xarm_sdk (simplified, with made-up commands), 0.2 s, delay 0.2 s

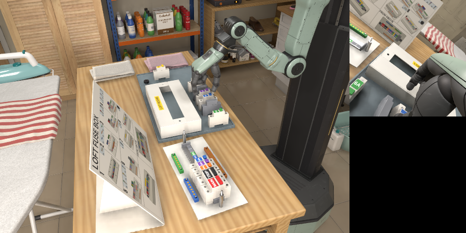R 508 -136 118, 1 0 -100, 93 -37 0, 35, tips 20 19 148, 19 93 150, 8 53 89, -13 48 80. Base. Camera 1196 627 735, -46 -66 -59, -80 60 -5
arm.set_servo_cartesian([507.5, -136.0, 118.0, 179.7, -0.4, 68.4])
arm.set_gripper_position(258)
arm.move_thumb(19.5, 18.9, 148.5)
arm.move_index(19.4, 93.3, 150.0)
arm.move_middle(8.2, 52.6, 89.5)
arm.move_ring(-13.2, 48.2, 79.6)
base.move(0.0, 0.0, 0.0)

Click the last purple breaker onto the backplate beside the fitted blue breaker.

arm.set_servo_cartesian([464.9, -182.7, 110.8, 180.0, 0.1, 67.8])
arm.set_gripper_position(255)
arm.move_thumb(19.5, 18.6, 148.5)
arm.move_index(19.5, 93.7, 149.9)
arm.move_middle(8.2, 52.3, 89.3)
arm.move_ring(-13.2, 48.3, 78.8)
